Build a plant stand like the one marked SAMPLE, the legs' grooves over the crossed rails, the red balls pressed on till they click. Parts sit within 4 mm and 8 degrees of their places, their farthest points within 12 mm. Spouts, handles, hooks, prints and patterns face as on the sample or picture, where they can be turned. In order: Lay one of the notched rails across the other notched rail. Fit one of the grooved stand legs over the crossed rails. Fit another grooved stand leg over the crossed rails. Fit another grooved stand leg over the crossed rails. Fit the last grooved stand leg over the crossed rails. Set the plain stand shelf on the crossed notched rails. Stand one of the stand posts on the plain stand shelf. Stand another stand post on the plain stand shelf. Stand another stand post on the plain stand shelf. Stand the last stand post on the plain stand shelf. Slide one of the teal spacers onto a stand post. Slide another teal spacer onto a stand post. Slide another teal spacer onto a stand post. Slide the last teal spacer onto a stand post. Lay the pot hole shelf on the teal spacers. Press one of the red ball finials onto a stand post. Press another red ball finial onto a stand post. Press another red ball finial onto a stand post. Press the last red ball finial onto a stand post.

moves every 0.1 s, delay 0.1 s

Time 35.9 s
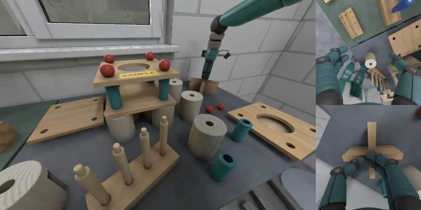C535 R570551399500600502458502409004t500482646i512504646m488504647e595468331 L399501265500600501514499599096t500557646i512444647m488445647e400438191 E454534

R500488500t500505500
R500473500t500504500
R500461500t500498500i500509500m500509500
R500452500t500489500i500518500m500518500
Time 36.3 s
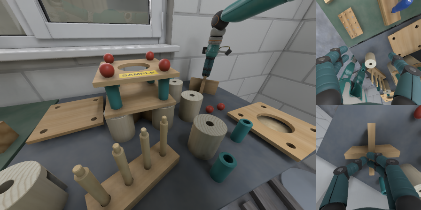C535 R570546399500600502458501409000t500489645i512504646m488504647e596465330 L399500265500600501514499599096t500557646i512444647m488445647e400438190 E454534

R499445500t500480500i500524500m500525500
R496441496500498500500t500475500i500527500m500528500
R491444490500496500500t500473500i500528500m500528500
R481453480500494500500t500473500i500529500m500528500
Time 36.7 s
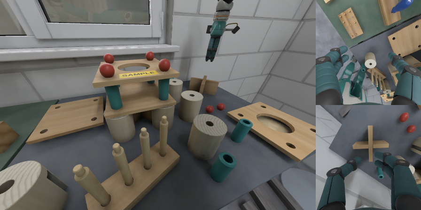C535 R569523398500600502459502409038t500471646i512526647m488527647e598455328 L399501265500600501514499599096t500557646i512444647m488445647e400438190 E454534

R472463471500491500500
R465478464499489499500 L500500500
R460490459499488500500
R458497457499487500500
